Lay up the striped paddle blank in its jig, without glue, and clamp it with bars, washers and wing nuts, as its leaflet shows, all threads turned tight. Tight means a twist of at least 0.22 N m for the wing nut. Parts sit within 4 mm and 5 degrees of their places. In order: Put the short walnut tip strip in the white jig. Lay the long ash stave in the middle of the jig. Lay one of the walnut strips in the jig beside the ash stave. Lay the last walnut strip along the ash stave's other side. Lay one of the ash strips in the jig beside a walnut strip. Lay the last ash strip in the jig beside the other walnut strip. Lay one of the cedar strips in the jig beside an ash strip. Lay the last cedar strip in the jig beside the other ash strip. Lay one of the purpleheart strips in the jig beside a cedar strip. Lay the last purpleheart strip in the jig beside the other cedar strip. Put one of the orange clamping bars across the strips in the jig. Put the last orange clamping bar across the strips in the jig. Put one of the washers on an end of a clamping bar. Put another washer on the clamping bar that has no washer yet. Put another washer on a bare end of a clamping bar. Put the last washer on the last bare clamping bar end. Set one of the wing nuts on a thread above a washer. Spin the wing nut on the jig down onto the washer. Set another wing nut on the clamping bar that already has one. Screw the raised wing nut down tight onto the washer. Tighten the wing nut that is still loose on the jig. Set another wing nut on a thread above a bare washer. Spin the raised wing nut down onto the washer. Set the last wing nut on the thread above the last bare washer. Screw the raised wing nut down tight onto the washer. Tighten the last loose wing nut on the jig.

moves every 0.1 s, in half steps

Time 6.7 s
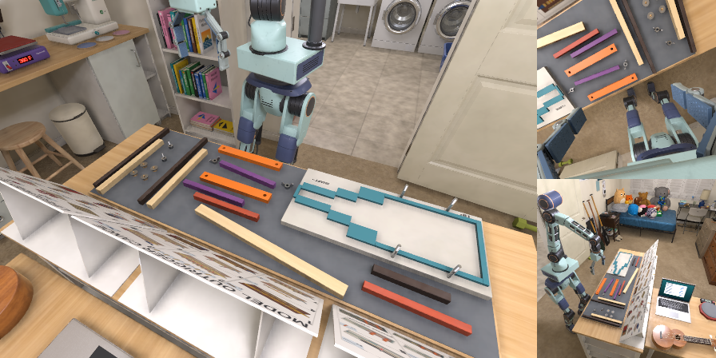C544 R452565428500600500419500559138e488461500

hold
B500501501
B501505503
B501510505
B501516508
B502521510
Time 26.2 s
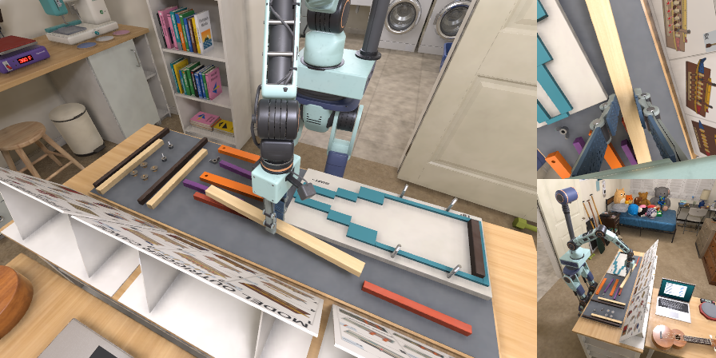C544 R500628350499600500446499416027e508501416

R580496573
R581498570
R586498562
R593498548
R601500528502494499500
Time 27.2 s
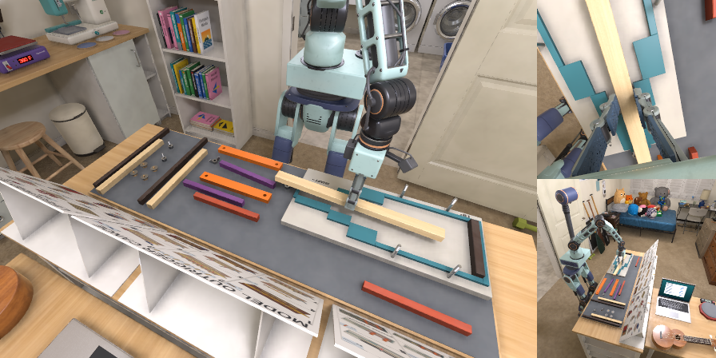C544 R552628363498600501455500411027e535491416

R584512477500492500500
R562518482
R533522491
R510520498
R500512500
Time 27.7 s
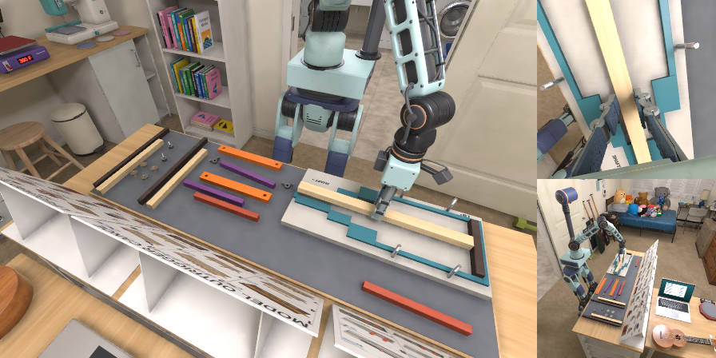C544 R566632360498600501458500409027e543497412

hold
hold
R504500498
R505504496
R505506496
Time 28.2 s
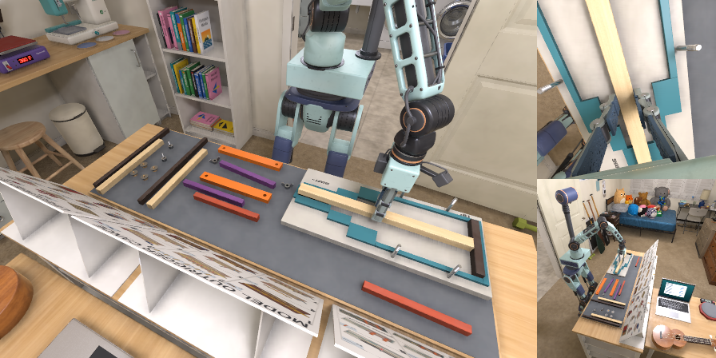C544 R566634359498600501458500409027e544497411

R502506499
R502504504
R502502504
R499504503499500498500
R498506501499498498500
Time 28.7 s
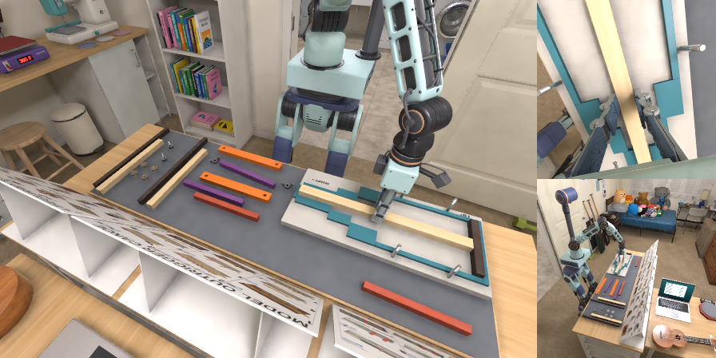C544 R566635360499600500458500409027e544498411

R500506500499500498500
R500502500500500500500
hold
hold
R500502500500500500510
R500502500500500500506
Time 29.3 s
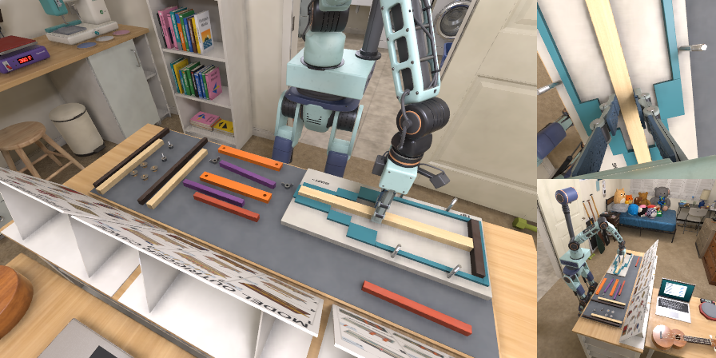C544 R566635360499600500459500409029e543498410

hold
hold
R496488500
R488468503
R466456513500506500500
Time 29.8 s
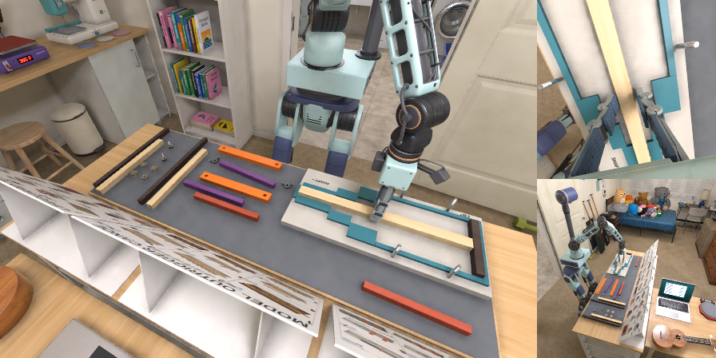C544 R565631360499600500458500409033e542496412

R435460526500516500500
R410474533500526500500
R400488535500530500500
R400496535502530499500
R400500537502532499500
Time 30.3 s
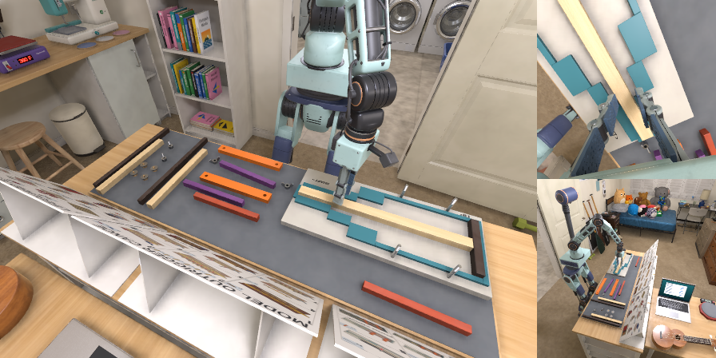C544 R540626369500600500437500422033e531487420

R399500538501534502500
R400500537501534502500
R400500535500534500500
R400500535500534500500
R398500536500534500500
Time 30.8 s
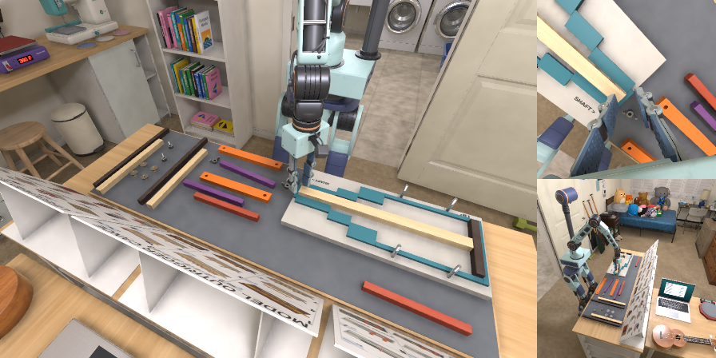C544 R513626379500600500416500446033e519483427

R400500537500534500500
R399500538501534502500
R400500537501532502500
R400500535500532500500
R399500538500534500500
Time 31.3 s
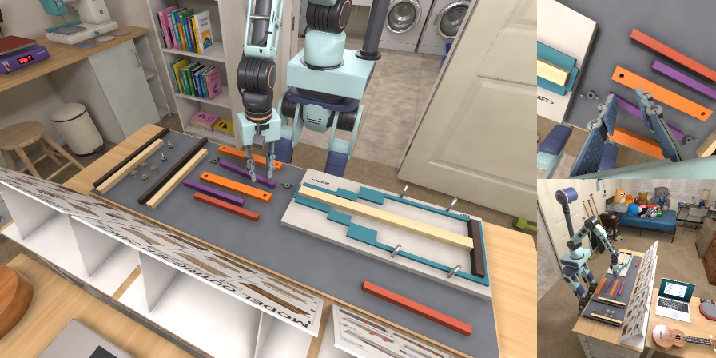C544 R486626389500600500403500475033e507483434

R399500538500534500500
R398500536501534502500
R399500538501534502500e464514512
R400500537500534500500e464516512
R400500537500534500500e461518516
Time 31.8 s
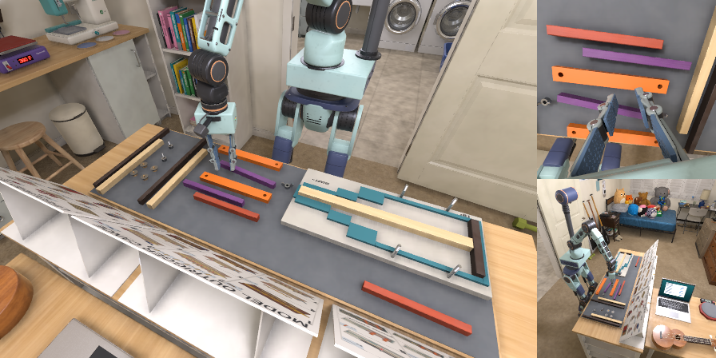C544 R459626400500600500400500507033e496486439

R398500536500534500500
R399500538500532500500
R399500538501530502500
R399502538501528502500
R400502535498526501500
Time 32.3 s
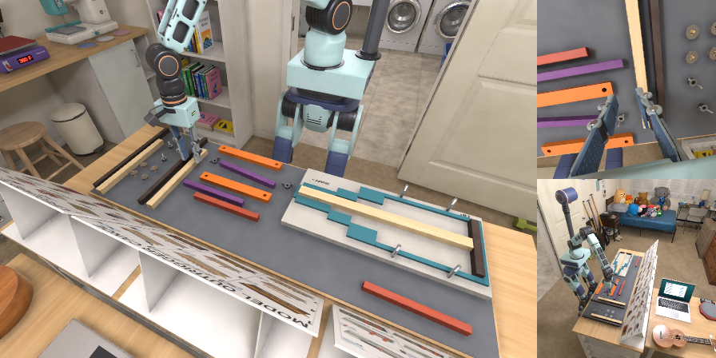C544 R432626410501600501406500535033e484493443

R410504533498518501500
R427506527501510502500
R451510518
R479516507
R494516501
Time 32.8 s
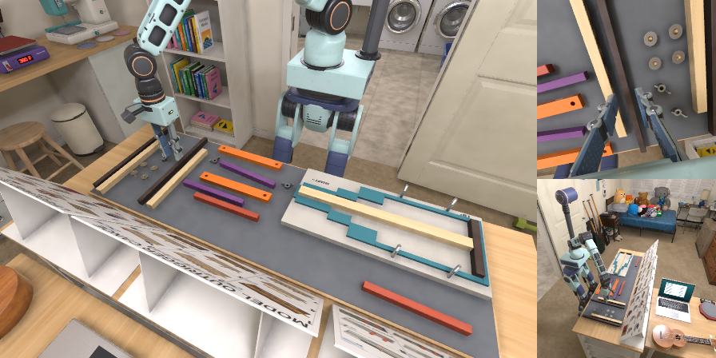C544 R418629415501600501409500541033e476501446

hold
hold
hold
hold
R502514499500502500488
R502528499
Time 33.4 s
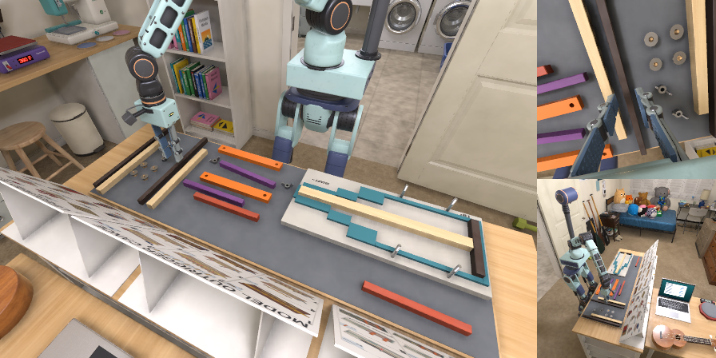C544 R418631415500600501409500541033e475502445

R500536500
R500532500
R500524500
R500516500
R500508500498500501500
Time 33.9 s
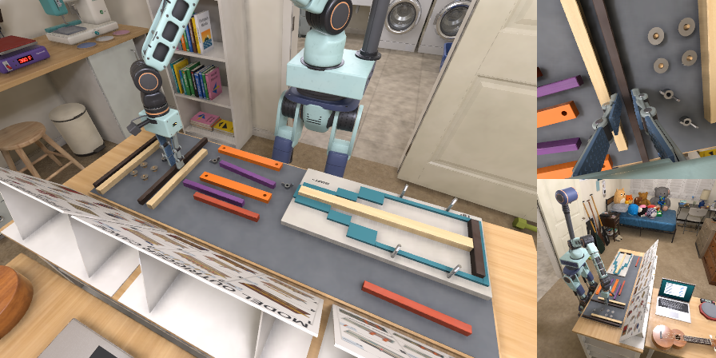C544 R418638415500600501409500542021e473507444

hold
hold
hold
R500500500500500500479
hold
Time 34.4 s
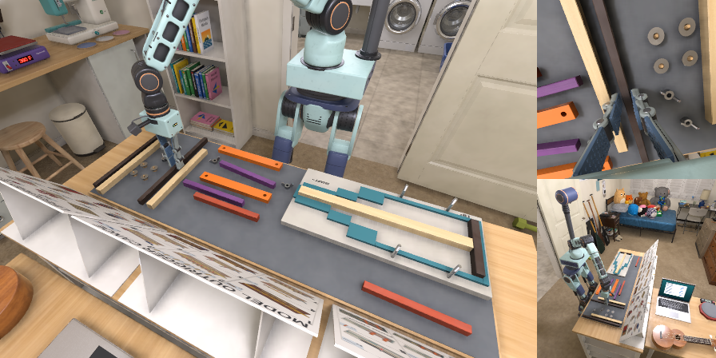C544 R418638415500600500409500542015e473506444

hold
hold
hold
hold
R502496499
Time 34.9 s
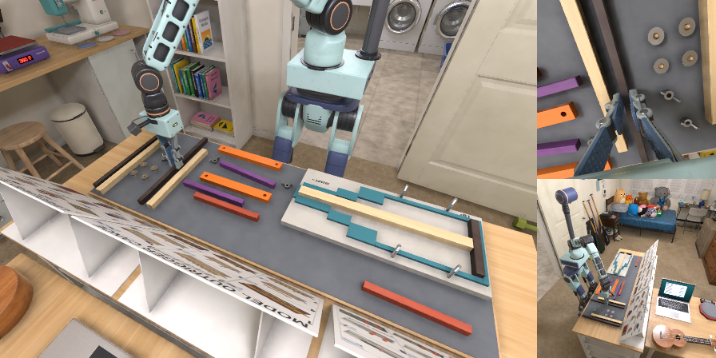C544 R418638415500600500409500542013e473506444

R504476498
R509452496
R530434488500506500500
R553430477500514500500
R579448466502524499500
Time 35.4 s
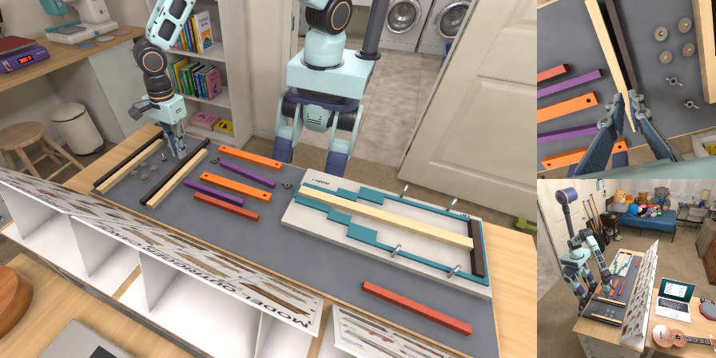C544 R426624411499600499412500548005e480496445

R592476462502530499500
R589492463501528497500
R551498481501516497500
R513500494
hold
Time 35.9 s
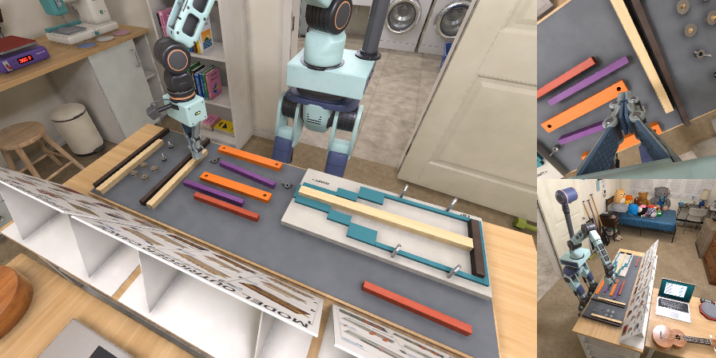C544 R441622405500600500421500562000e491489440

hold
hold
R485490500500500500518
R465482501500496500500
R439486502500486500500
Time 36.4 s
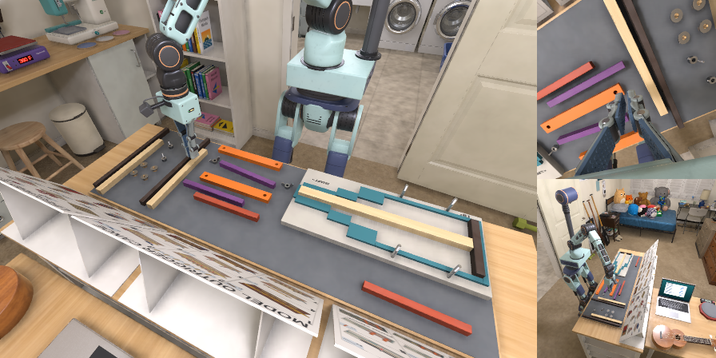C544 R436620405500600500420500560013e490490441

R418498503500478500500
R409516503500472500500
R418532503500472500500
R445542501498482501500
R472544502
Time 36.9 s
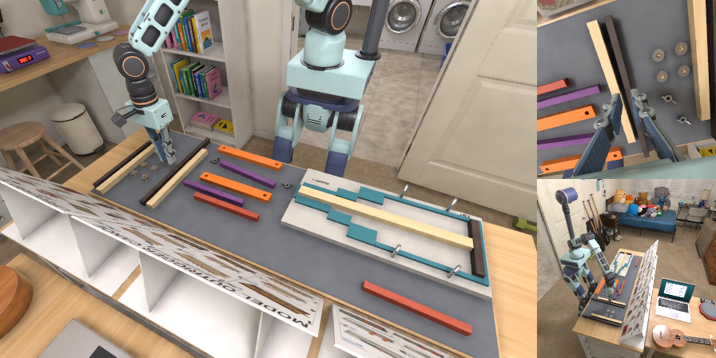C544 R416627406501600500409501542018e476503442

R493536499499500503500
R499524498
hold
R500502500
hold
R500500500
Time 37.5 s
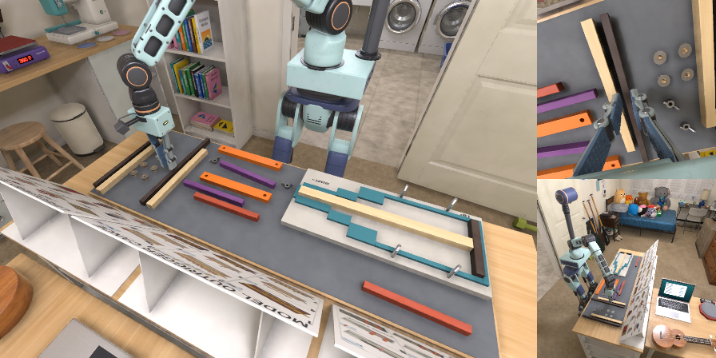C544 R416631406500600500409500542018e475506441

R502500504500500500506
R508502518
R518502538
R531504563
R539504579
